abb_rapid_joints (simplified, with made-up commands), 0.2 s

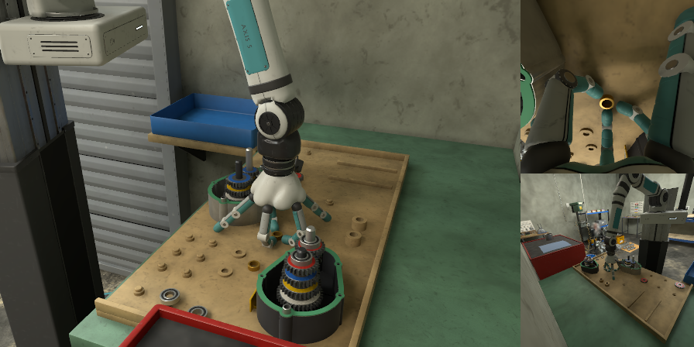R joints 26 63 98 0 19 50, 510 -219 11, 0 0 -100, 24 -97 0, 29, tips 0 -23 132, 113 -37 129, 13 18 132, -14 18 132, -113 -37 129. Torso joints 837. Base. Camera 527 -1002 527, -6 90 -43, 100 6 0
MoveAbsJ [26.0,62.5,98.3,0.2,19.2,49.9], v10, fine, tool0;
g_MoveTo 29.5;
Set_thumb [0.0,-22.9,132.3];
Set_index [112.8,-37.1,129.1];
Set_middle [12.9,18.5,132.2];
Set_ring [-13.6,18.2,132.2];
Set_little [-112.7,-37.1,129.2];
Set_torso [836.9];
Set_base [0.0,0.0,0.0];

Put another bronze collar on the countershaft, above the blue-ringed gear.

MoveAbsJ [26.0,62.8,98.2,0.3,19.2,49.8], v10, fine, tool0;
g_MoveTo 21.4;
Set_thumb [0.0,-18.3,132.8];
Set_index [113.0,-36.8,128.8];
Set_middle [11.0,14.7,133.0];
Set_ring [-10.5,14.6,132.7];
Set_little [-112.3,-36.6,128.7];
Set_base [0.0,-0.1,0.0];
